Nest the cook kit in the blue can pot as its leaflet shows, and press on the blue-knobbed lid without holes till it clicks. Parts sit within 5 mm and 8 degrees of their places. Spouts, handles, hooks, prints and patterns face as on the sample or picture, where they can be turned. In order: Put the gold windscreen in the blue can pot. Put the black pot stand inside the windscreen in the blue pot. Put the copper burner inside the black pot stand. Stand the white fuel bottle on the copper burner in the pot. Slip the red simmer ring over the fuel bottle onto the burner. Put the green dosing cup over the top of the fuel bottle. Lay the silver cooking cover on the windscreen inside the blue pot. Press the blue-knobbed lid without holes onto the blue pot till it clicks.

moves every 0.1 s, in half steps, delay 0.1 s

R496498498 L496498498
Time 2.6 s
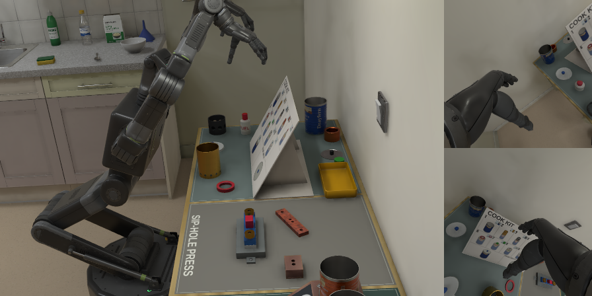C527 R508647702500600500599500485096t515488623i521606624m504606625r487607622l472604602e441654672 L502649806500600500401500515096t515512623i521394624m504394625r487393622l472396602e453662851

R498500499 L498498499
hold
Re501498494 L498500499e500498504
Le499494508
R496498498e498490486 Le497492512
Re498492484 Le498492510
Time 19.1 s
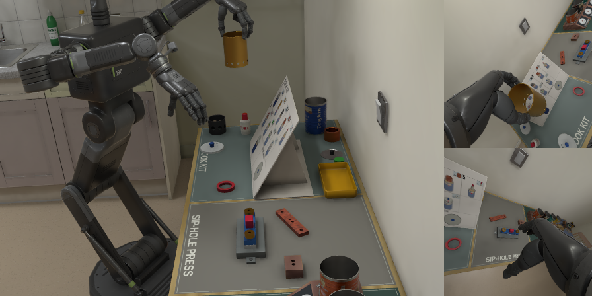C527 R462656611500600501586500448096t515488623i521606624m504606625r487607622l472604602e362617613 L502622699500600500415500553072t515496625i524409625m506409625r490458556l478459551e487596789

L596502569e509530552
L595502571e507528547
L595502571e505526542
L595504571t502486500i498507500m501506500r500499499e504526535
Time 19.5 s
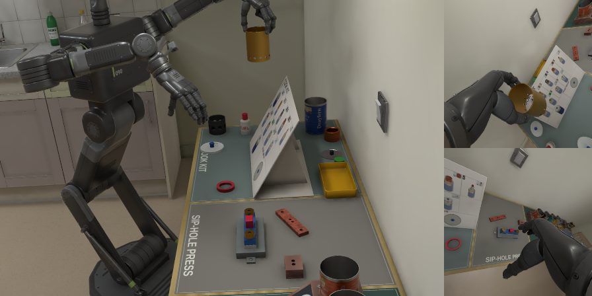C527 R462656611500600501586500448096t515488623i521606624m504606625r487607622l472604602e362617613 L521623712500600500415500553072t515496625i524409625m506409625r490458556l478459551e489602800

L596502569e503522528
L596502569e503518519
L594502569e503516512
L594506569e505514504
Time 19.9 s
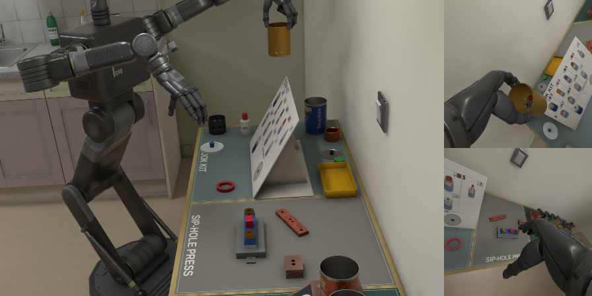C527 R462656611500600500586500448096t515488623i521606624m504606625r487607622l472604602e362617613 L540624726500600500415500553072t516496625i523409625m506409625r490457556l478459551e489606806

L590516567501500498500
L588530564
L578556557
L565576547
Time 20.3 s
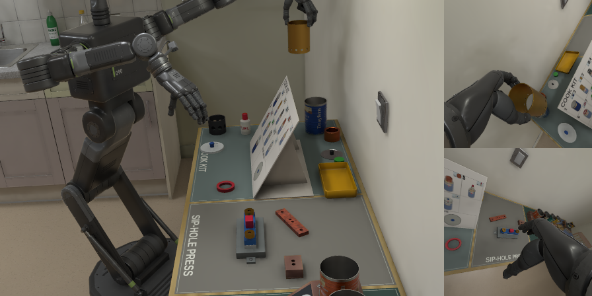C527 R462656611500600500586500448096t515488623i521606624m504606625r487607622l472604602e362617613 L557627738500600500415500553072t516496625i523409625m506409625r490457556l478459551e491610806

L547594537
L535604529t500486500i500507501e508544517
L522610519e504544520
L514610513e503548519
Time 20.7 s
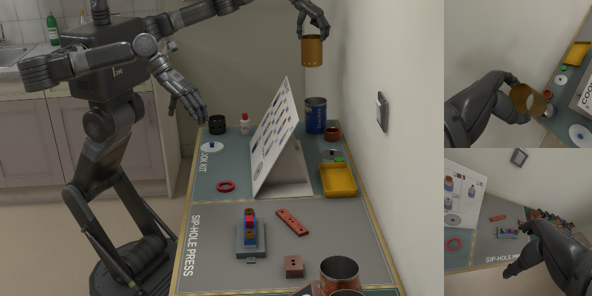C527 R462656611500600500586500448096t515488623i521606624m504606625r487607622l472604602e362617613 L569643746500600500415500553072t516496625i523409625m506409625r490457556l478459551e492619809

L507606508e502544516
L505594504
L501572503
L497548501
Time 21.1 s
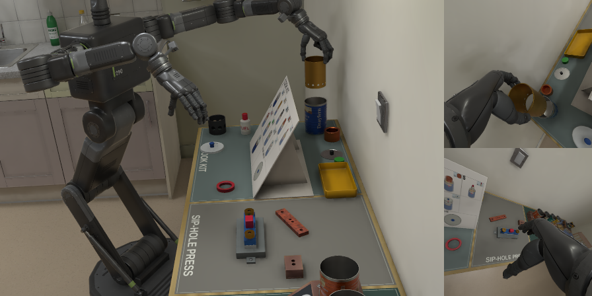C527 R462656611500600500586500448096t515488623i521606624m504606625r487607622l472604602e362617613 L573667749500600500415500553072t516496625i524409626m506409625r490457556l478459551e493627812

L497522501
L496506500
hold
R497498501
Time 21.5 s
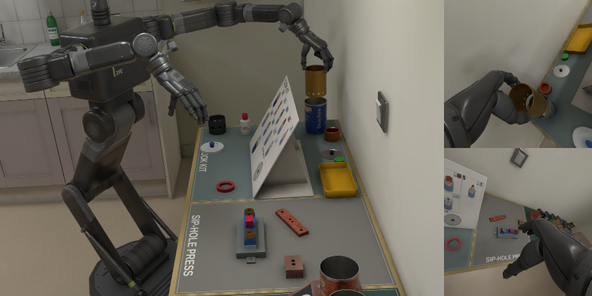C527 R462656611500600500586500448096t515488623i521606624m504606625r487607622l472604602e362617613 L573674749500600500415500553072t516496625i524409626m506409625r490457556l478459551e493630813

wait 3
L496496498
L497496497
hold
hold
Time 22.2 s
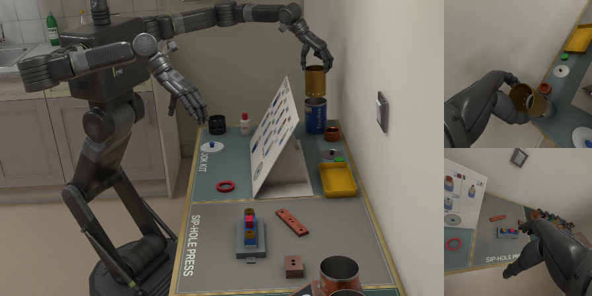C527 R462656611500600500586500448096t515488623i521606624m504606625r487607622l472604602e362617613 L573674749500600500415500553072t516496625i524409626m506409625r490457556l478459551e493630813

hold
L497508503
L497518503499500502500
L496526505
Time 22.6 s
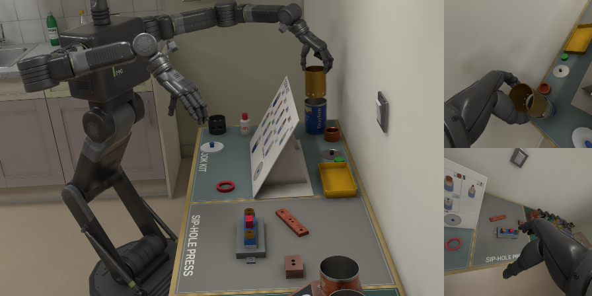C527 R462656611500600500586500448096t515488623i521606624m504606625r487607622l472604602e362617613 L573675748500600500415500553072t516496625i524409626m506409625r490457556l478459551e493630813

L498526504
L499530502
L497534501t499486500
L496544500
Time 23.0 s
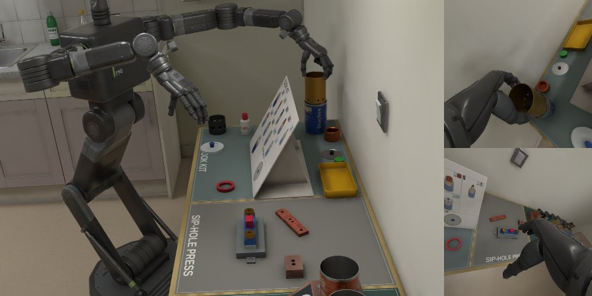C527 R462656611500600500586500448096t515488623i521606624m504606625r487607622l472604602e362617613 L573681749499600500415500553072t516496625i524409626m506409625r490457556l478459551e493633813

L497554501
L497560501
L498562499e501520494
L498560499e501518492
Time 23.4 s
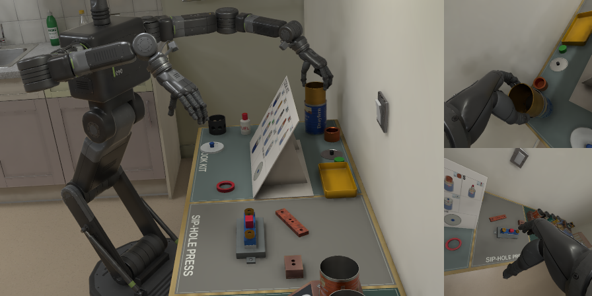C527 R462656611500600500586500448096t515488623i521606624m504606625r487607622l472604602e362617613 L573692749499600500415499553072t514496624i524409626m506408625r490457556l478459551e493637813

L497554501
L497542501t502486500
L497526501
L497512501
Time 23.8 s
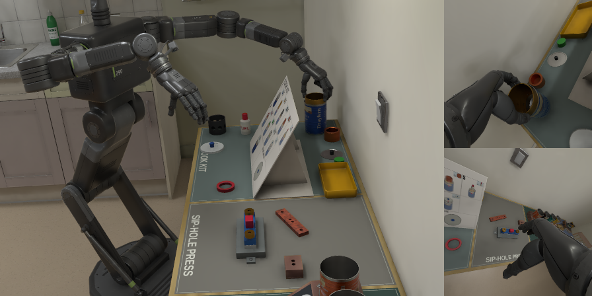C527 R462656611500600500586500448096t515488623i521606624m504606625r487607622l472604602e362617613 L573702749499600500415499553072t515496624i524409626m506408625r490457556l478459551e493641812

hold
hold
Lt500489500i499506500m500505500
Lt500496500i500502500m500502500
Lt500501500i500499500m500499500
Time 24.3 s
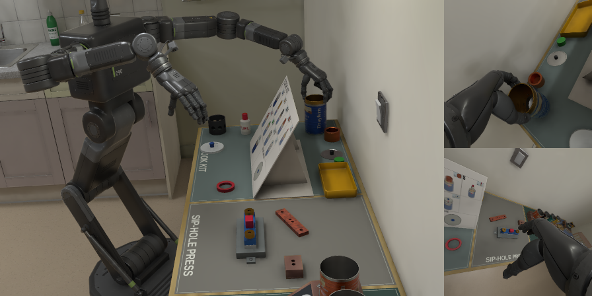C527 R462656611500600500586500448096t515488623i521606624m504606625r487607622l472604602e362617613 L573704749499600500415500553072t515496625i524409626m506408625r490457556l478459551e493641812

Lt500501500i500499500
Lt500502500i500498500m500498500
Lt500502500i500497500m500497500
Lt500503500i500496500m500496500
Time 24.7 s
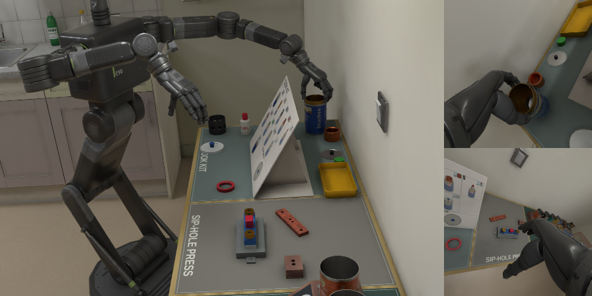C527 R462656611500600500586500448096t515488623i521606624m504606625r487607622l472604602e362617613 L573704749499600500415500553076t515498624i524407626m506407625r490457556l478459551e493642812

Lt500503500m500498500r500500501
Li499500500r500501502l501502503
Lr500502506l500502505
Lt500501500i499500500r500501504l500501504
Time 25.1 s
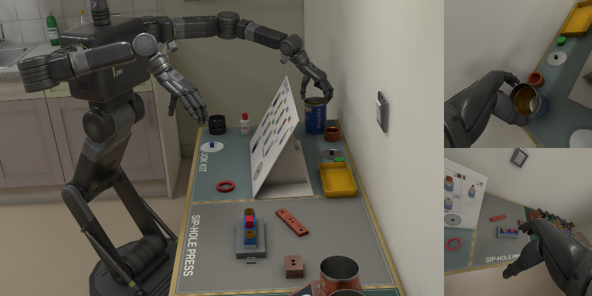C527 R462656611500600500586500448096t515488623i521606624m504606625r487607622l472604602e362617613 L573704749499600500415500553083t515502624i524404626m506404625r490458557l479460552e493642812

Ll500501505
Lr500502503
Lr500502504l501500504
Ll501500502
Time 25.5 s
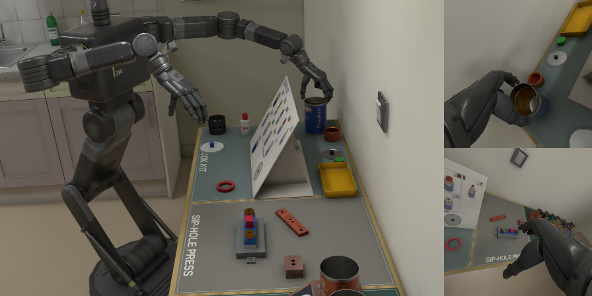C527 R462656611500600500586500448096t515488623i521606624m504606625r487607622l472604602e362617613 L573704749499600500415500553084t515503624i523404626m506404625r490460562l478461558e493642812

Lr500500502
L498492499r500499501
L497482501r500499501
L497474501
L497472501
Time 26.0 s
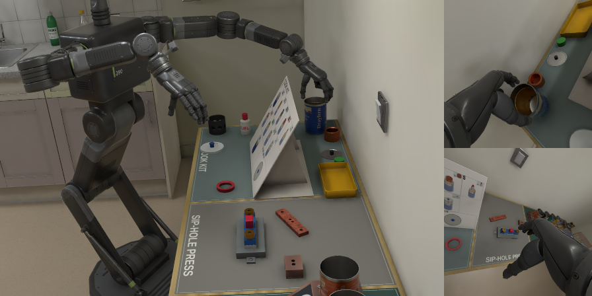C527 R462656611500600500586500448096t515488623i521606624m504606625r487607622l472604602e362617613 L573703749499600500415500553084t515503624i523404626m506404625r490460565l479461559e493641812

L498478499
L497486501
L497494501
hold
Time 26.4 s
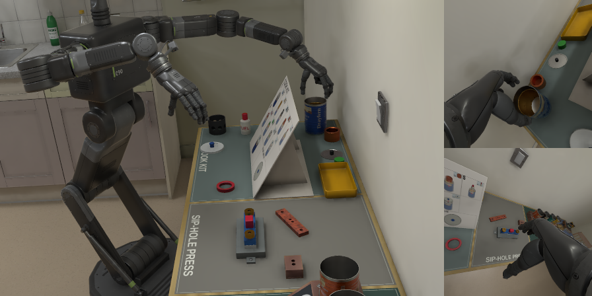C527 R462656611500600500586500448096t515488623i521606624m504606625r487607622l472604602e362617613 L573699749499600500415500553084t515503624i523404626m506404625r490460566l479461559e493640812

hold
Lt498507500i498497500m498485499
Lm498481497
Lm498481496
Lm499486496
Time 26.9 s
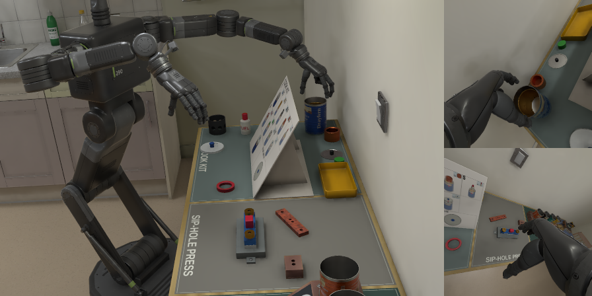C527 R462656611500600500586500448096t515488623i521606624m504606625r487607622l472604602e362617613 L573699749499600500415500553096t514509624i522401626m505391624r490460566l479461559e493640812

Lm500490498
Lm500492498
Lm500494499
Lm500494499
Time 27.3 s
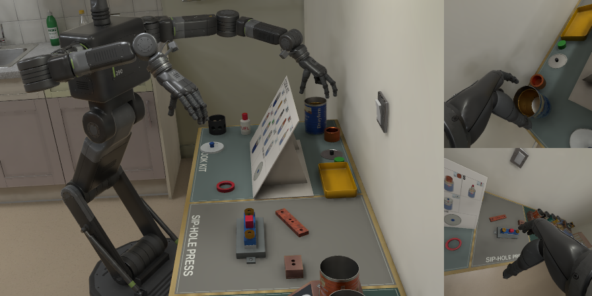C527 R462656611500600500586500448096t515488623i521606624m504606625r487607622l472604602e362617613 L573699749499600500415500553096t513510624i521400626m504377621r490460566l479461559e493640812

hold
hold
L493486501499498502500
L484474502501494503500
L459466503503488503500
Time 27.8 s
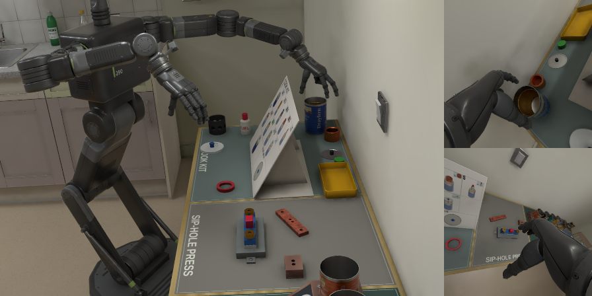C527 R462656611500600500586500448096t515488623i521606624m504606625r487607622l472604602e362617613 L572698749499600500415499552096t513510624i521400626m504370620r490460566l479461559e493639812

L432470505505484504500
L407478506506478507500e483474547
L395486505507474510500
L388494505508470512500
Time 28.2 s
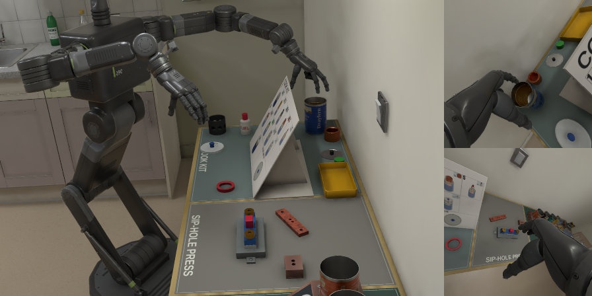C527 R462656611500600500586500448096t515488623i521606624m504606625r487607622l472604602e362617613 L561693750496600502410495543096t513510624i521400626m504370620r490460566l479461559e490635820

L390500505509468513500
L392504506509466513500
L395504505511466514500
L396504506511466514500e500492500
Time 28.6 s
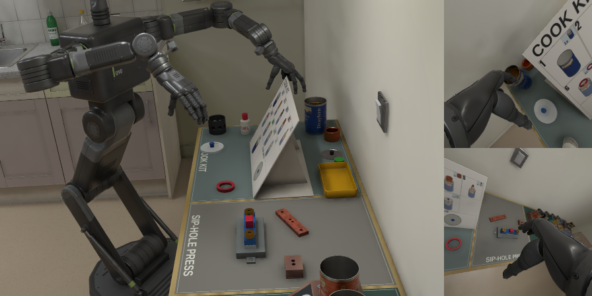C527 R462656611500600500586500448096t515488623i521606624m504606625r487607622l472604602e363617613 L539693751488599506403487522096t513510624i521400626m504370620r490460566l479461559e487633826

L399504505511466514500e503490493
L399504505509466513500e506494487
L398506507509466513500e507498485
L398504507509466513500e508498482
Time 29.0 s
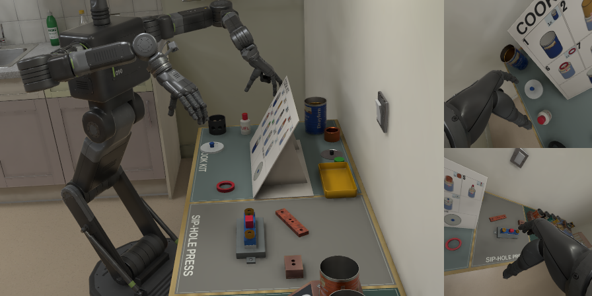C527 R462656611500600500586500448096t515488623i521606624m504606625r487607622l472604602e363617613 L519694752478597508402478498096t513510624i521400626m504370620r490460566l479461559e488632825

L396506506511466514500e511498474
L396506506510466516500
L395506505510466516500
L392508506511466514500
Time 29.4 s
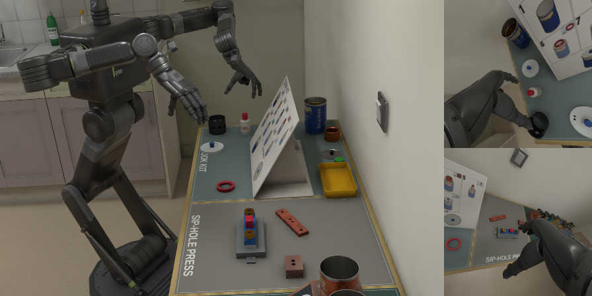C527 R462656611500600500586500448096t515488623i521606624m504606625r487607622l472604602e363617613 L499695753469595508408472474096t513510624i521400626m504370620r490460566l479461559e489632822

L387512506509466513500
L389520507509470513500e515512467
L396532508508472512500e513518466
L413546507508476512500
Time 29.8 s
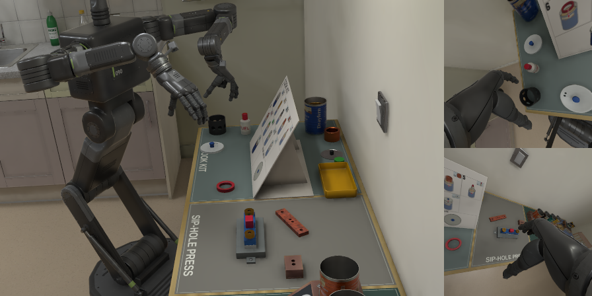C527 R462656611500600500586500448096t515488623i521606624m504606625r487607622l472604602e363617613 L480697754461592506417468455096t513510624i521400626m504370620r490460566l479461559e492634816

L432556505507480510500
L462552502504488506500
L481540503
L495522502
